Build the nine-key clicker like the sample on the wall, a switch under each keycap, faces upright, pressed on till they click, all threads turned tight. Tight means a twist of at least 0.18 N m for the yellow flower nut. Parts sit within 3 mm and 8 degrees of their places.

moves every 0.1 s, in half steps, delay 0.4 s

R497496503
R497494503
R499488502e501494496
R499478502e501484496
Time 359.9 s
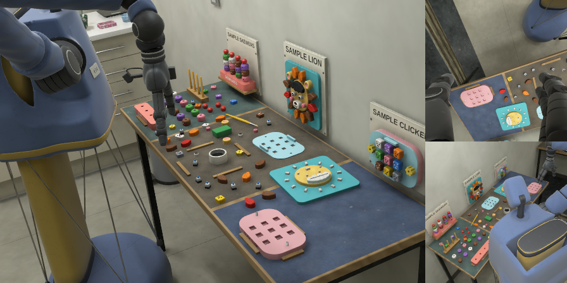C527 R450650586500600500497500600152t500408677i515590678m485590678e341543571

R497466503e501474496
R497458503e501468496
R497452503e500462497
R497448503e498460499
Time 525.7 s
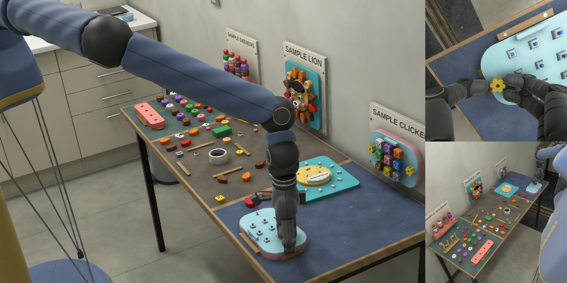C527 R523724541499600500496500600025t500475659i515523660m485523660e427583559

R497496503500408500500
R497496503500406500500
R497496503500406500500e515508517
R496496502500408500500
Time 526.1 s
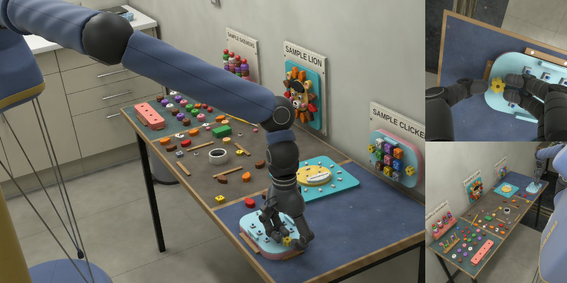C527 R523724541500600500431500573025t500475659i515523660m485523660e428581559

R496496502501408498500
R495496503501406498500
R495496503500428500500
R496494502500466500500
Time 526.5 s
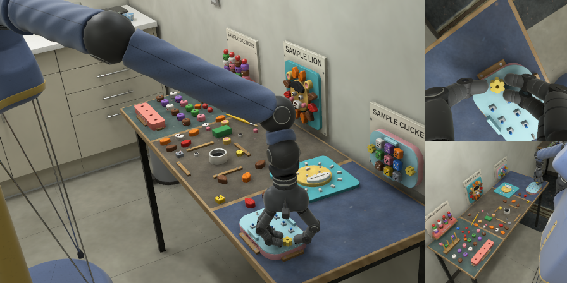C527 R524724542500600500400500500025t500475659i515523660m485523660e428581560

hold
R497496500
hold
hold
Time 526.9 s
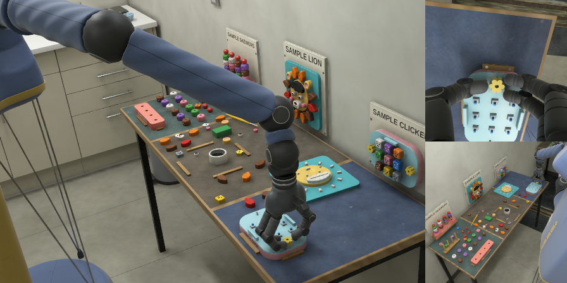C527 R523724542500600500413500451025t500475659i515523660m485523660e428580560

hold
R497494500
R496494499
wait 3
Rt500505500i500495500m500495500
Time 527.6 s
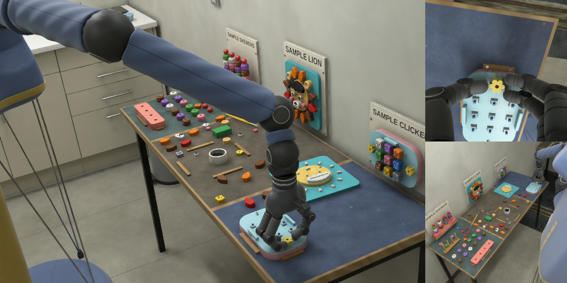C527 R523724542500600500413500452025t500475659i515523660m485523660e428580560

hold
Rt500501500i500495500m500495500
Rt500497500i500495500m500495500
Ri500495500m500500499
Ri500495500
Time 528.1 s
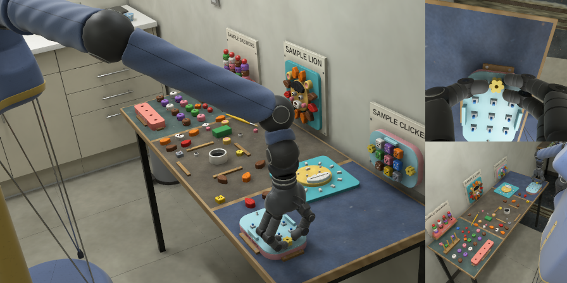C527 R523724542500600500412500452018t500479659i515520660m485520660e428580560

Rt500502500i500500499m500499500
Rt500505498i500498498m500496499
Rt500506497i500497497m500494498
Rt500504498i500497499m500496499
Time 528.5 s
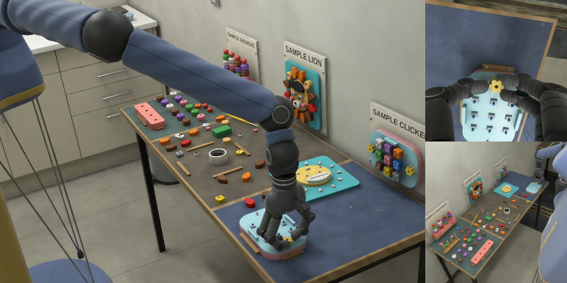C527 R523724542500600500412500452018t500476659i515515661m485518660e428580560

R497496500498522499500t500505498i500496498m500496498
R497496500498560499500i500495498m500495498
R497496500500584500500t500506498
R497496500500592500500t500506497m500494497
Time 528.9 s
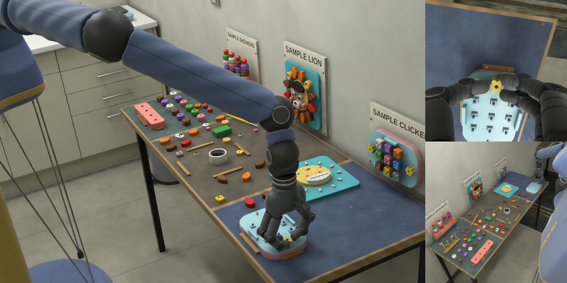C527 R523724542500600500412500452015t500478658i515515660m485517660e428580560

R497496500500596500500t500507496i500494497m500492496
R497496500500594500500i500493496
R497496500498594499500t500507497m500491496e513516513
R498496499498594499500
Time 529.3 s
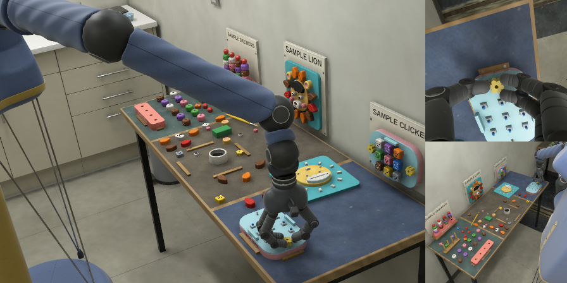C527 R523724541500600500400500506014t500479658i515515660m485518660e428580560

R498496499498608499500
R498496499500606500500m500490495
R498498499500596500500
R498498499498594499500
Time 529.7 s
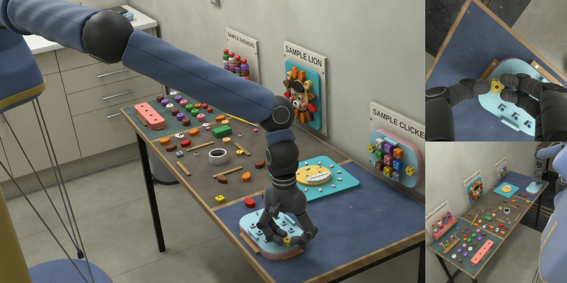C527 R523724541500600500426500567014t500480658i515515660m485518660e428581559

R498498499498594499500e513514513
R498498499500594500500
R498498499501608498500
R497498497500604500500
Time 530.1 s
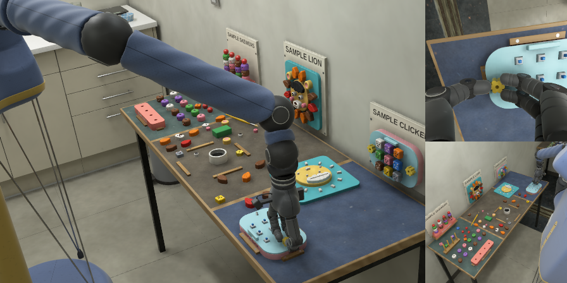C527 R523724541499600500484500599014t500480658i515515660m485518661e428581559

R495498496500598500500
R497498497500596500500
R497498497500596500500
R494498498500594500500e511510512
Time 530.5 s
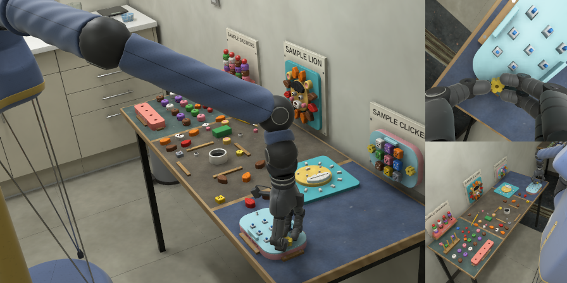C527 R522724542500600500560500580014t500480658i515515660m485518660e426583558

R494498498500596500500
R494498498498606499500
R494498498498602499500
R493498499500600500500
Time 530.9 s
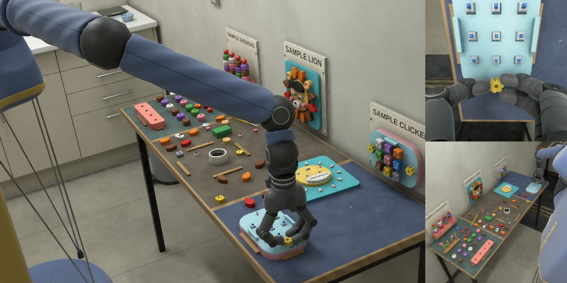C527 R523724542500600500597500523014t500479658i515515660m485517660e426584558

R493498499500600500500e511510512
R494498501500600500500
R494498501501580498500
R493496499498540499500i500495498m500491495
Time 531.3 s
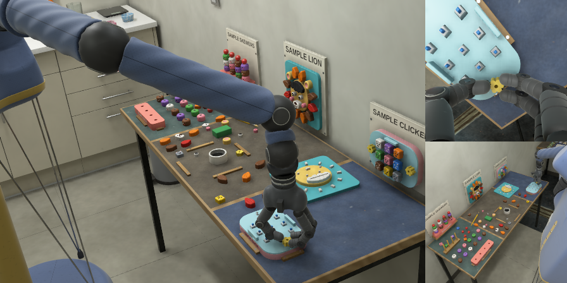C527 R523724542500600500585500448014t500479658i515514660m485517660e426586558

R492496501
R492498501500500500500
hold
hold
